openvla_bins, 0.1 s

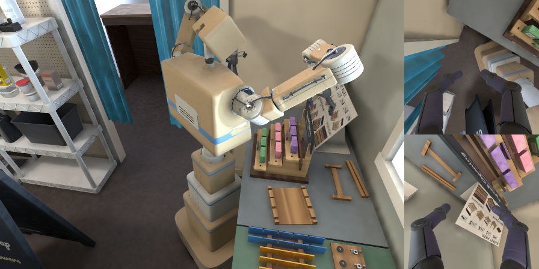R 545 -120 1120, 35 63 69, -53 -47 70, 81, tips 0 -50 146, 0 48 147. L 179 -341 1453, 8 77 64, 29 59 -75, 34, tips 0 26 146, 0 -25 147. Base. Camera 1813, -8 -77 -64

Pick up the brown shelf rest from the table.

136 135 129 129 118 122 181 128 128 128 128 128 128 128 128 128 128 128 128 69 128 128 128 128 128 128 128 128 128
